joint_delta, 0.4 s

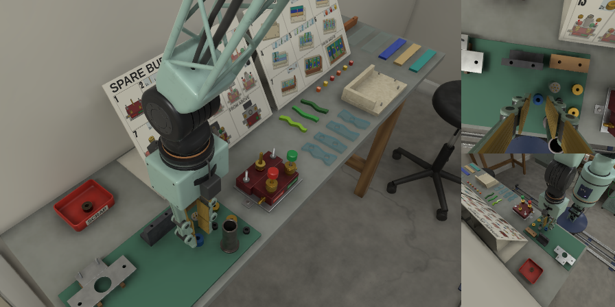R joints -1 41 111 -1 29 2, 752 16 59, 0 -1 -100, 0 -100 1, 34. Torso joints 147. Camera 408 293 753, 46 -51 -73, -74 -67 0

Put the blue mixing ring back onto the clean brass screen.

R502507502508490491500
